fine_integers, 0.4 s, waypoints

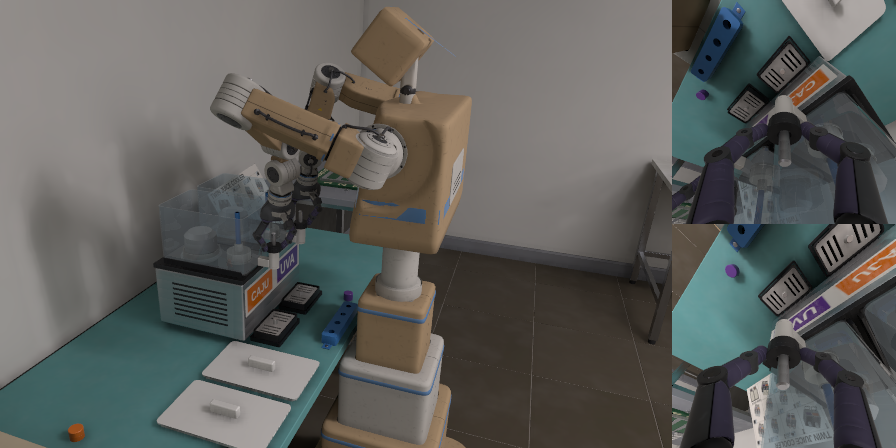R 329 -87 271, 20 -19 -96, 68 73 -1, 34, tips 0 -26 146, 0 24 146. L 329 96 271, 20 -19 -96, 68 73 0, 34, tips 0 26 146, 0 -25 146. Base. Camera -260 1303 868, 30 -88 -37, -94 -34 3
32946,-8738,27087,10582,26753,-1577,3365,0,-2601,14557,0,2423,14608,32910,9605,27079,10573,26753,-1509,3393,0,2575,14564,0,-2478,14627,0,0,0

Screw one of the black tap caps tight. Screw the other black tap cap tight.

32879,-8682,27107,7051,27808,-1053,3983,0,-2934,14565,0,2760,14619,32907,9577,27078,7036,27812,-1057,4040,0,2921,14556,0,-2851,14636,1,1,-1
